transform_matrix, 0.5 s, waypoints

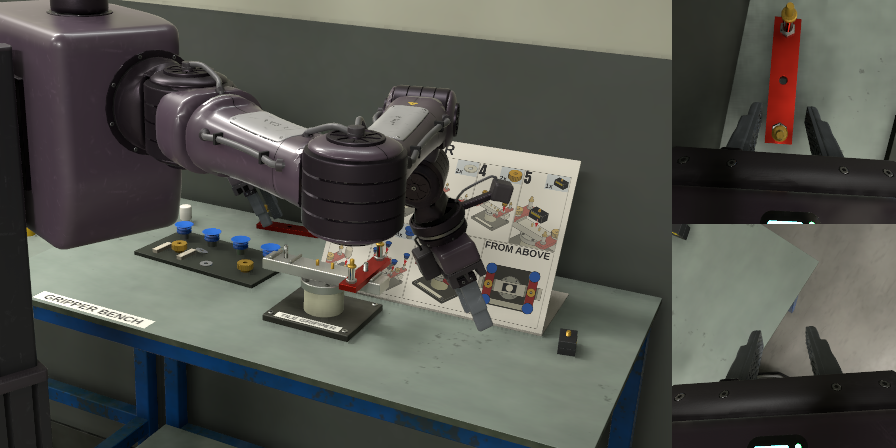R 389 -404 183, 37 -21 -91, -49 -87 0, 44. L 638 383 27, 24 -41 -88, -86 -50 0, 44. Base. Camera -486 -1145 714, 61 71 -35, 77 -64 3
right matrix: 0.791 -0.487 0.369 0.389 -0.440 -0.873 -0.209 -0.404 0.424 0.003 -0.905 0.183; gripper: 0.044
left matrix: 0.443 -0.864 0.241 0.638 -0.758 -0.504 -0.415 0.383 0.479 0.001 -0.878 0.027; gripper: 0.044
base: 0.000 0.000 0.000

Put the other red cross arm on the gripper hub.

right matrix: 0.791 -0.487 0.370 0.389 -0.440 -0.873 -0.209 -0.404 0.424 0.003 -0.905 0.183
left matrix: 0.443 -0.863 0.242 0.637 -0.758 -0.505 -0.414 0.382 0.479 0.000 -0.878 0.016; gripper: 0.004
